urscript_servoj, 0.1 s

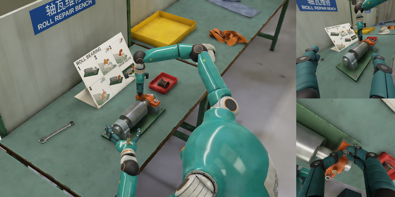R joints -39 133 58 82 -63 78 -92, 522 -403 108, 0 0 -100, 36 -93 0, 8, tips 0 -15 145, 12 10 146, -12 9 146. L joints 56 50 -29 138 37 -37 105, 458 -24 195, 50 -87 -7, -85 -47 -23, 126, tips 0 75 145, 12 -74 147, -12 -74 147. Torso joints 391. Base. Camera 20 917 1258, 25 -72 -65, -94 -34 2
servoj([-0.6846, 2.3262, 1.0052, 1.4286, -1.0981, 1.3600, -1.6097]) # right
rq_move(240) # right
set_thumb([0.000, -0.015, 0.145]) # right
set_index([0.012, 0.010, 0.146]) # right
set_middle([-0.012, 0.009, 0.146]) # right
servoj([0.9830, 0.8721, -0.5114, 2.4113, 0.6487, -0.6444, 1.8244]) # left
rq_move(0) # left
set_thumb([0.000, 0.075, 0.145]) # left
set_index([0.012, -0.074, 0.147]) # left
set_middle([-0.012, -0.074, 0.147]) # left
set_torso([0.391])
set_base([0.000, 0.000, 0.0000])

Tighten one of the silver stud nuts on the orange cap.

servoj([-0.6849, 2.3297, 0.9990, 1.4248, -1.0933, 1.3576, -1.1161]) # right
rq_move(255) # right
set_thumb([0.000, -0.008, 0.142]) # right
set_index([0.012, 0.006, 0.144]) # right
set_middle([-0.012, 0.005, 0.144]) # right
servoj([0.9791, 0.8719, -0.5131, 2.4099, 0.6475, -0.6415, 1.8228]) # left
